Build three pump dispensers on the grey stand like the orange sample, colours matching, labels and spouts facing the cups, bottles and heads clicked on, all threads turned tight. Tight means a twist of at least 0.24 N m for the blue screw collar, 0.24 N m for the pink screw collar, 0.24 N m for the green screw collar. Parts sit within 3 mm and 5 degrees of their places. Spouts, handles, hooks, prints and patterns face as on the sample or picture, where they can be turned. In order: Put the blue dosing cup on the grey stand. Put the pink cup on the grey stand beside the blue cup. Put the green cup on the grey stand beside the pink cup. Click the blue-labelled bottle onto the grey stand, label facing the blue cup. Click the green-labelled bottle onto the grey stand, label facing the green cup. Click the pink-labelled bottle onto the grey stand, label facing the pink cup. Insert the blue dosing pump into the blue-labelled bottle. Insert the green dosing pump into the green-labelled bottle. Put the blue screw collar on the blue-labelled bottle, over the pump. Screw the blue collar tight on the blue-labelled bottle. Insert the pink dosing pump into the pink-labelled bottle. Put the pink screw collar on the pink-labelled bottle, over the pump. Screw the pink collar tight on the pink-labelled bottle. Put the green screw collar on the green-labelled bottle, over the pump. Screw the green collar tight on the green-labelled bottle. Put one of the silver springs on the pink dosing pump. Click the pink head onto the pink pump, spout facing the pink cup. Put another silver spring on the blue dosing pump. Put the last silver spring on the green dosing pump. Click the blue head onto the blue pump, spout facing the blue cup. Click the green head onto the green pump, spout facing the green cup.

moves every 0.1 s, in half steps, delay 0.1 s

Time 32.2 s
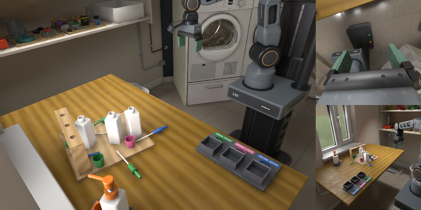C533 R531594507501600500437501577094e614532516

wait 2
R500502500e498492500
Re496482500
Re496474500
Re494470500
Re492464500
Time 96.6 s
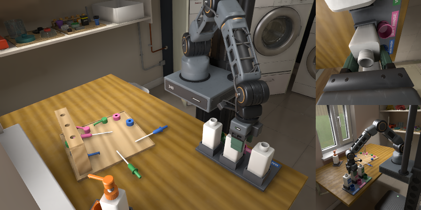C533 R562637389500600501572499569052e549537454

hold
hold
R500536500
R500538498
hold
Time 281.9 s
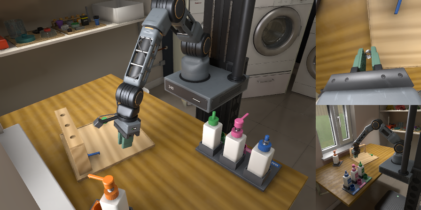C533 R464643401482597486438500579017e505540460

R618450510502458498500
R618450510502458498500
R618450510500456498500
R616450512500456498500
R618450512500458498500
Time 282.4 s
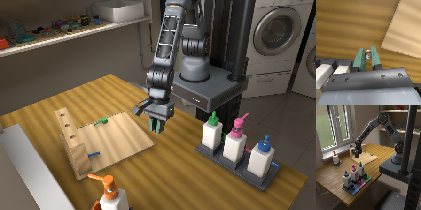C533 R494630404489598481413500550017e521525470

R618450510498458500500
R618450510498456500500
R618450510496458500500
R616450510496460500500
R608454510498468500500
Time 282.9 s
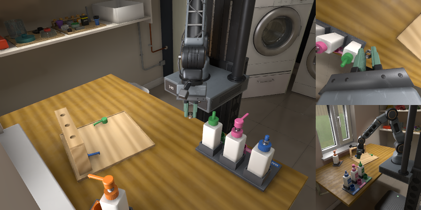C533 R524617407496597476401500516017e534517483

R594464507498478500500
R566488506
R540508502
R518512501500498498500
hold
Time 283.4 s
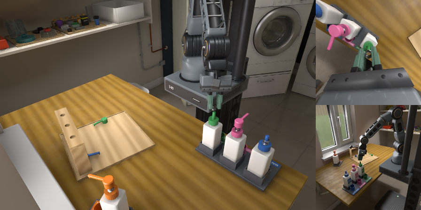C533 R541613409499597475400500503017e539515490

hold
hold
R500512500
R500526500
R500534502
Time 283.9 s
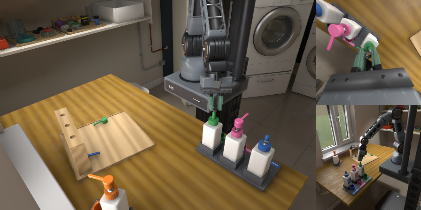C533 R542615409500597475400501502017e539515489

R500534500
R500530500
R500526500
R500516500
hold
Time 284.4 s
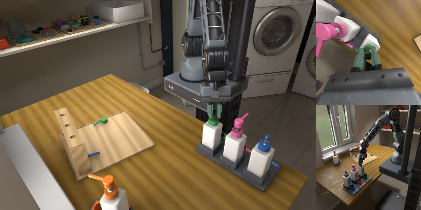C533 R542623409500597475400500502017e539517484

hold
hold
R498500500500500500509
hold
R500500500
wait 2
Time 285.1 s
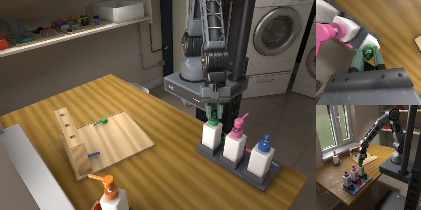C533 R542623409500597475400500502026e539517483

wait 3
R500478500
R496458500
R484448501500502500500
R466454500500504502500
R434474496502512504500
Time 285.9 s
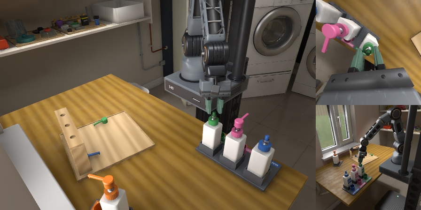C533 R541616409500597475400500502026e539515488

R406498497502522504500
R386522496500532506500
R378536495497540510500
R376542495497544512500
R374542495495544512500
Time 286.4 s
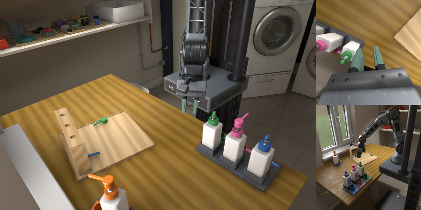C533 R517616408490597476403496524026e534516486

R374542497493544510500
R376544497493544510500
R376542495491544512500
R376542495489544513518
R374542497487542513500
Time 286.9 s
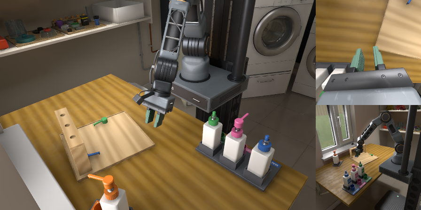C533 R485627407472594479420490559026e523523474

R376542495485542513500
R376542495483542513500
R376540495483540513500
R376540495481540513500
R378542495481538511500
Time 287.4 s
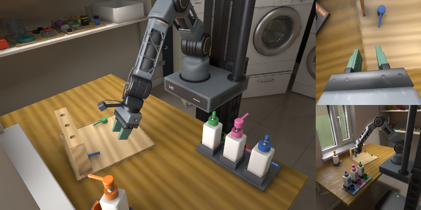C533 R452638406454587481449491585043e508534465

R384548494483530509500
R394550492488520507500
R422548490494510506500
R452540491
R480524493
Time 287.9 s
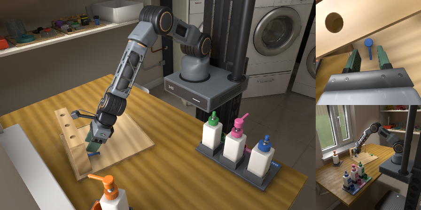C533 R425649404444581483470499595044e493551459

R494510496
hold
hold
hold
R490516497
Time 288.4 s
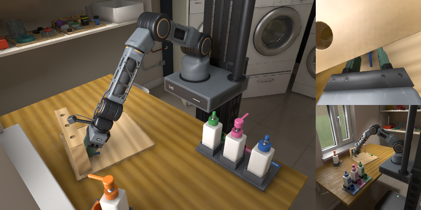C533 R422653403444581483470499595044e492555458

R478530495498500500489
R474536493
R478528493500500500500
R490516495
R496506498
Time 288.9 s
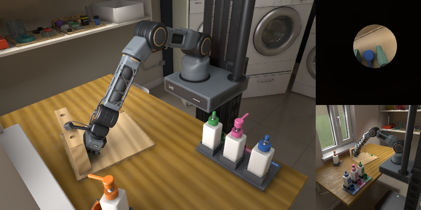C533 R417659402444581483470499595036e488562457

hold
R500500500500500500486
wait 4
R500500500500500500490
hold
hold
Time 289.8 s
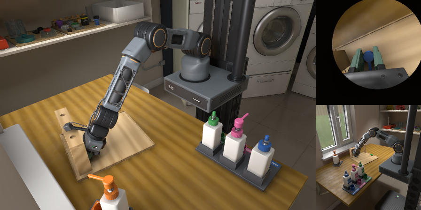C533 R417660402444581483470499595026e488563457

R512490505
R528480509
R551478515
R567488520
R565496520
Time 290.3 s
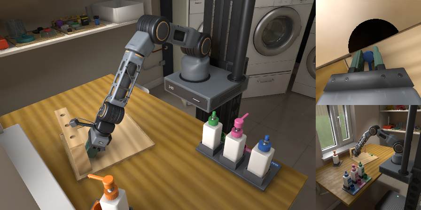C533 R425656404443581483470499595026e491557457

R549498517
R526500509
hold
hold
hold
R500508500
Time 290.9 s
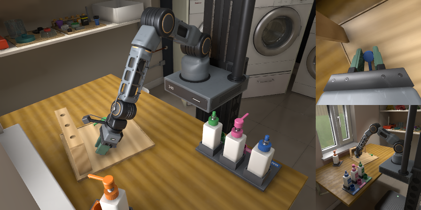C533 R433656407443581483470499595026e495551458

R500516500
R500518500
R498514500
hold
hold
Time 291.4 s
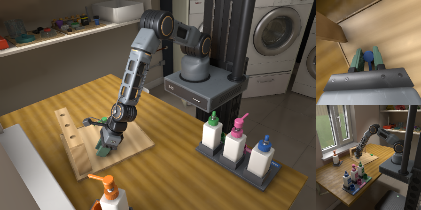C533 R433659407443581483470499595026e495553457

hold
R502500500500500500512
hold
hold
hold
hold
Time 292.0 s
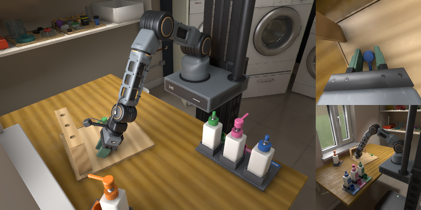C533 R433659407443581483470499595036e495553457

hold
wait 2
R498482500
R498468502502500498500
R500472502505500488500
R502490502507500478500
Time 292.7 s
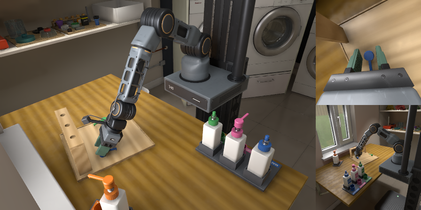C533 R433655407444582484470499595038e495551458

R502500500507500472500
R504500502510500470500
R504500502512500463500
R506502500514500455500
R506502500515500451507
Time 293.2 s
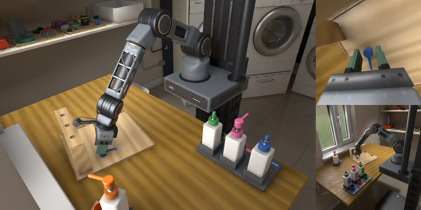C533 R434655408470595492470499595038e493552459

R506502500512500455500
R504502500510500462500
R502502500505500478500
R502500500502500492500
hold
